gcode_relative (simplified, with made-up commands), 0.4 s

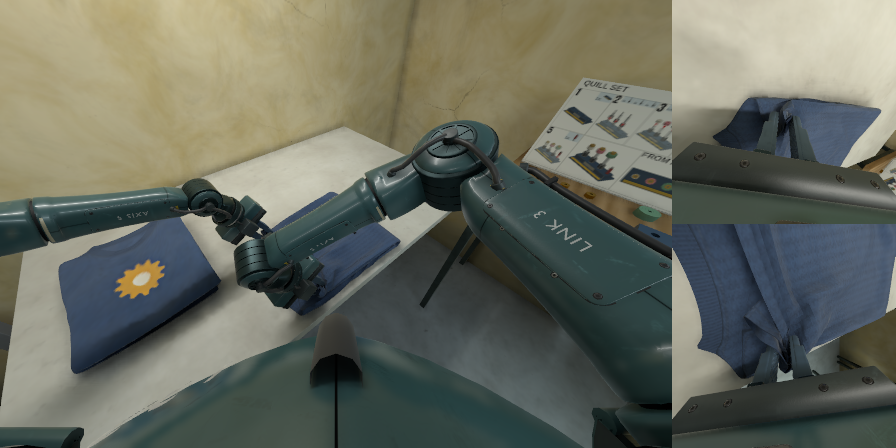R 370 48 833, 31 -35 -88, 60 -65 47, 17. L 527 198 836, 32 -34 -89, 60 -65 46, 17. Base. Head 0 46. Camera 110 0 1305, 70 0 -72, 0 -100 0

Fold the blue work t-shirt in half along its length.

T1 G91 G1 X-0.1 Y0.0 Z2.2 A0.5 B0.5 C0.0 S26.2
T2 G91 G1 X-0.3 Y0.2 Z2.6 A0.1 B0.1 C0.0 S26.0
